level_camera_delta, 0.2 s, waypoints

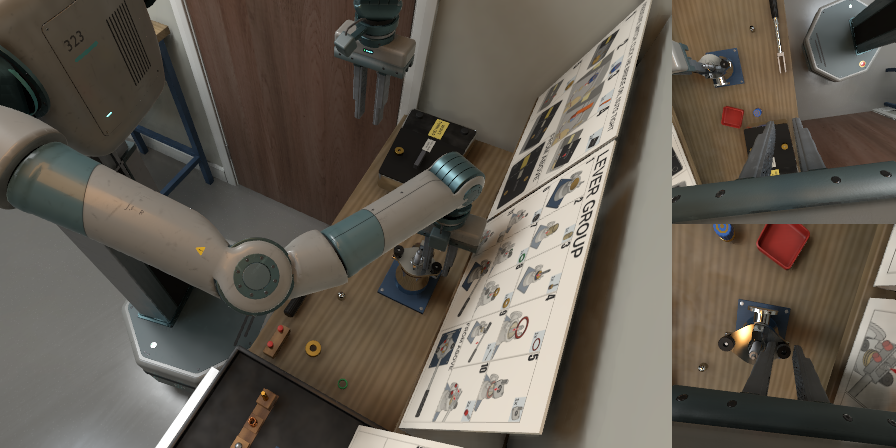R 206 787 429, 8 100 -4, 89 -9 -44, 28. L 64 586 654, 0 100 0, -88 0 48, 28. Base. Camera 903, 0 83 56, 100 0 0

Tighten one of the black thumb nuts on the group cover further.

R500500500491383505500 L500500500500501500499 B500500500
